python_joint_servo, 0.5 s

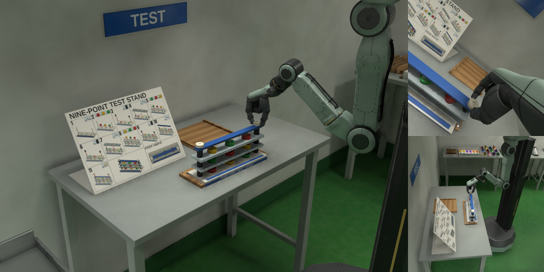R joints 9 -10 141 -9 -94 12, 447 -71 157, 0 1 -100, 91 -41 0, 9, tips 13 37 149, 27 76 150, 8 54 84, -13 51 75. Torso joints 707. Base. Camera 25 1521 863, 34 -84 -43, -93 -38 0
arm.servo_j([0.161, -0.180, 2.456, -0.151, -1.643, 0.202])
arm.gripper.move(0.009)
arm.move_thumb(0.013, 0.037, 0.149)
arm.move_index(0.027, 0.076, 0.150)
arm.move_middle(0.008, 0.054, 0.084)
arm.move_ring(-0.013, 0.051, 0.075)
torso.move(0.707)
base.move(0.000, 0.000, 0.000)

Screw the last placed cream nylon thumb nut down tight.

arm.servo_j([0.159, -0.179, 2.457, -0.153, -1.646, 0.203])
arm.gripper.move(0.019)
arm.move_thumb(0.019, 0.030, 0.149)
arm.move_index(0.021, 0.083, 0.150)
arm.move_middle(0.008, 0.054, 0.083)
